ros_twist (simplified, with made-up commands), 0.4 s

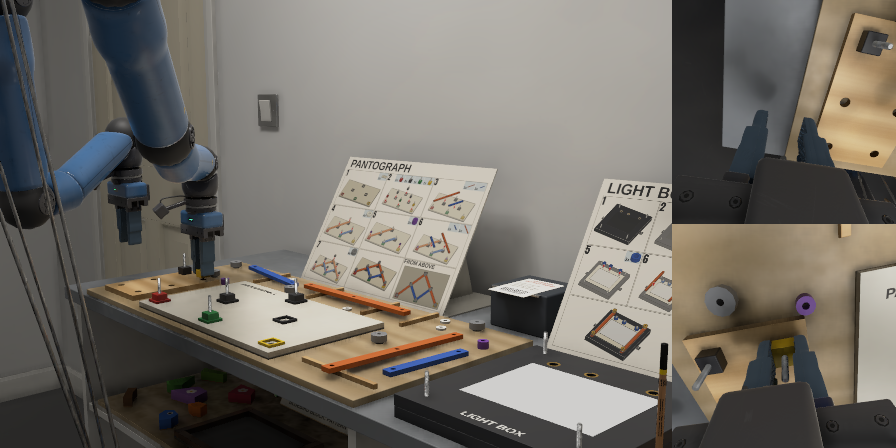R 467 221 877, 0 0 -100, -1 -100 0, 21. L 380 377 934, 2 2 -100, -1 -100 -2, 32. Base. Camera -429 -1256 1248, 64 75 -16, 76 -65 -1

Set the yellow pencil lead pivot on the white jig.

right_twist: {linear: {x: -0.008, y: -0.020, z: 0.158}, angular: {x: 0.00, y: 0.00, z: 0.00}}
right_gripper: {position: 0.000}
left_twist: {linear: {x: 0.000, y: 0.000, z: 0.000}, angular: {x: 0.00, y: 0.00, z: 0.00}}
left_gripper: {position: 0.032}
cmd_vel: {linear: {x: 0.000, y: 0.000}, angular: {z: 0.000}}
